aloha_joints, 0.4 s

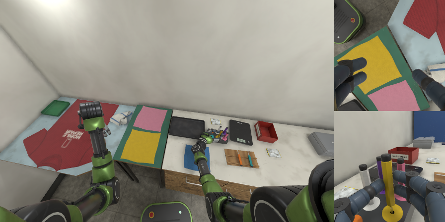R joints 2 2 65 -118 -37 -142, 564 -428 954, 28 -96 -7, -96 -28 0, 10, tips 0 -15 145, 12 13 146, -12 13 146. L joints 9 15 121 -20 -100 -158, 528 332 1150, -1 0 -100, 75 66 0, 66, tips 0 42 145, 12 -41 146, -12 -41 146. Torso joints 768. Base. Camera 111 -5 1771, 65 -4 -76, -7 -100 0
[0.163, 0.257, 2.107, -0.354, -1.739, -2.760, 0.52, 0.000, 0.042, 0.145, 0.012, -0.041, 0.146, -0.012, -0.041, 0.146, 0.037, 0.036, 1.139, -2.060, -0.639, -2.483, 0.08, 0.000, -0.015, 0.145, 0.012, 0.013, 0.146, -0.012, 0.013, 0.146, 0.768, 0.000, 0.000, 0.000]

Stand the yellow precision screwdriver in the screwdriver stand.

[0.163, 0.257, 2.108, -0.354, -1.739, -2.760, 0.52, 0.000, 0.042, 0.145, 0.012, -0.041, 0.146, -0.012, -0.041, 0.146, 0.037, 0.071, 1.027, -2.144, -0.676, -2.375, 0.00, 0.000, -0.007, 0.142, 0.012, 0.007, 0.144, -0.012, 0.008, 0.145, 0.768, 0.000, 0.000, 0.000]
